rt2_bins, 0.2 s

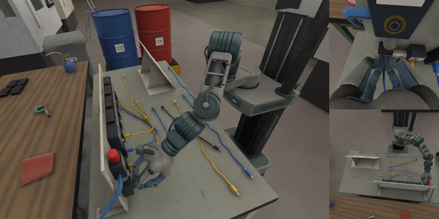R 735 373 98, 72 9 -69, -40 -77 -51, 3, tips 0 -7 158, 9 0 159, 0 15 160, -13 0 160. Base. Camera 692 654 632, -18 -74 -65, -96 28 -6

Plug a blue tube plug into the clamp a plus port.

0 127 128 128 128 128 128 255 128 111 138 147 128 143 128 146 142 109 128 143 128 128 128
